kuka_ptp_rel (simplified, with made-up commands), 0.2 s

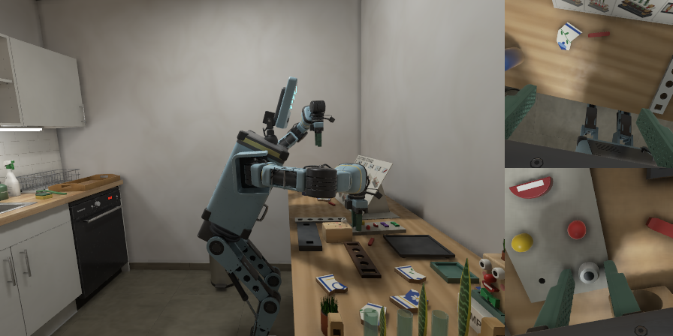R joints 119 51 -97 112 88 -84 54, 473 -242 32, 0 -1 -100, 12 -99 1, 34. L joints 150 44 -76 108 126 -115 75, 378 210 354, 0 0 -100, 0 -100 0, 110. Torso joints 392. Base. Camera 187 -1363 451, -12 98 -14, 99 11 -5

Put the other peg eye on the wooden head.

R: PTP_REL {A1 -0.12, A2 0.00, A3 -0.05, A4 -0.02, A5 -0.12, A6 0.10, A7 0.00}
